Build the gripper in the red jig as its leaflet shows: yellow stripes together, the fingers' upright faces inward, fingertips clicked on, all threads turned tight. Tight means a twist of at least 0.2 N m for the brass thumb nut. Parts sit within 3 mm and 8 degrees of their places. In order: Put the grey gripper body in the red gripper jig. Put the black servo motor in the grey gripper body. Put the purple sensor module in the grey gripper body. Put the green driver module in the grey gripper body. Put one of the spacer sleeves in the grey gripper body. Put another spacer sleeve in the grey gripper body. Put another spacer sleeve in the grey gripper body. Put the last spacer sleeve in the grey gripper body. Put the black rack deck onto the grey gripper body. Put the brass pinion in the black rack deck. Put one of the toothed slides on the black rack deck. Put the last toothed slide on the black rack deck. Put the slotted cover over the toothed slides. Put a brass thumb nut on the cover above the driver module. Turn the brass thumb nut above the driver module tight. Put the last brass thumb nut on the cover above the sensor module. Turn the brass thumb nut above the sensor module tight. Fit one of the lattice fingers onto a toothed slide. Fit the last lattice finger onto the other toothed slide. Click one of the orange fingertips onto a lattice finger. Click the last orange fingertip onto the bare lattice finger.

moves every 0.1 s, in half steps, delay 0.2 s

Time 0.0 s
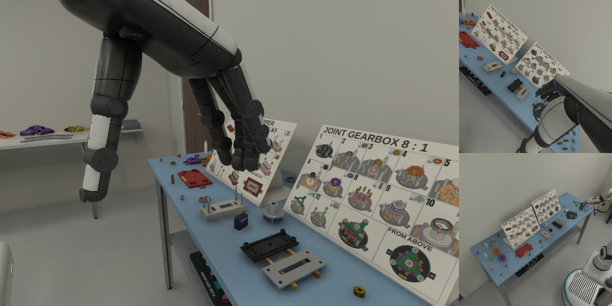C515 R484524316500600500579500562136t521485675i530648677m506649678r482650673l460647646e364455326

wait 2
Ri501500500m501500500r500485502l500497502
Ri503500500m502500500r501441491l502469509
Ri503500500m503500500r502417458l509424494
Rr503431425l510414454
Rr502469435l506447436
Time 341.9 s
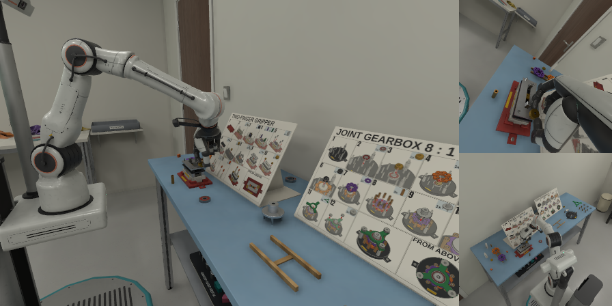C515 R471581489500600503481497598005t515546655i533581657m509563599r486559588l469558579e386479455

hold
Rt504498500i499502500
Rt502496500i499506500
Rt501496500i500505500
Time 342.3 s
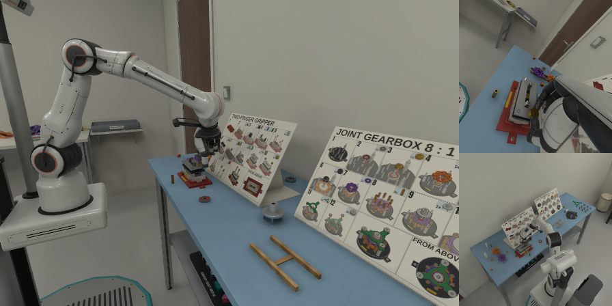C515 R471581489500600503481497598007t522544655i526582656m509563599r486559588l469558579e387479454

Rt496498499i505502500
Rt490502499i510498500
Rt487505500i513495500
Rt489506500i509494500
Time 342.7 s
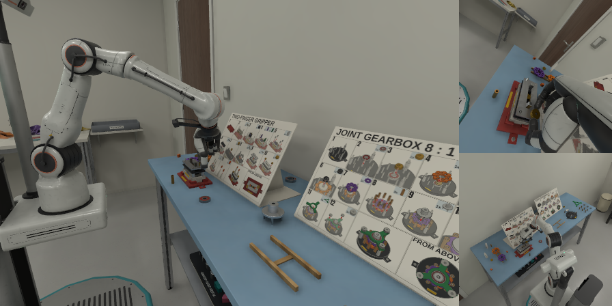C515 R471581489500600503481497598014t522539655i527587656m509563599r486559588l469558579e386479454

Rt496506500i503494499
R498500499t502508499i497492498
Rt506509498i494491497
Rt507507499
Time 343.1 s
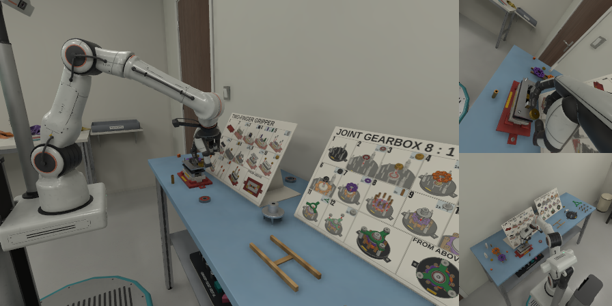C515 R471581489500600503481497598005t509546654i540581657m509563599r486559588l469558579e386478454

hold
Rt507505498i496495497
Rt508504498
Rt509504498i495495497
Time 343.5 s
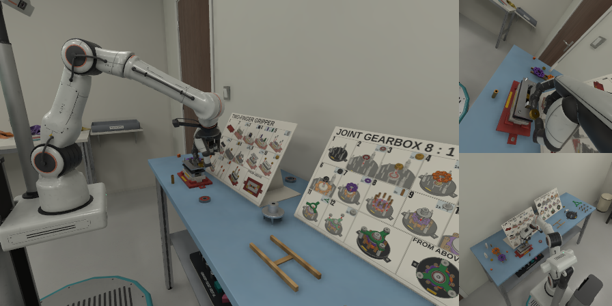C515 R471581489500600503481497598001t510548655i537579657m509563599r486559588l469558579e386479455

Rt509505497i495495496
Rt509505497i495495496
Rt509506497
Ri498495497
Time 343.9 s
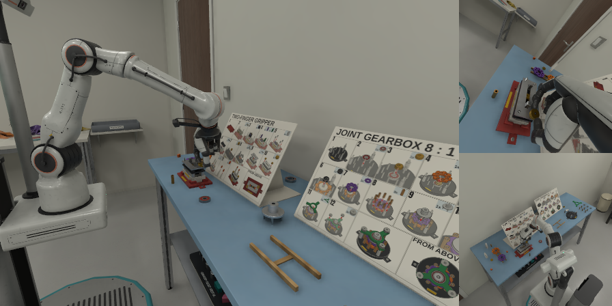C515 R471581489500600503481497598005t514546655i533581657m509563599r486559588l469558579e387479455

Rt503499500i499501500
Rt501496500i500504500
Rt500495500i501505500
Rt498497500i503503500
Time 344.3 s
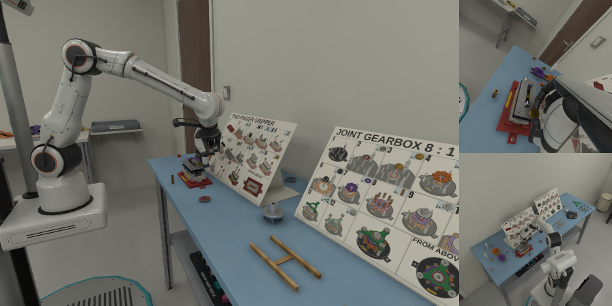C515 R471581489500600503481497598007t518544654i529583656m509563599r486559588l469558579e387479454

Rt494501500i506499500
Rt492504500i509496500
Rt492505500i508495500
Rt496506499i504495499
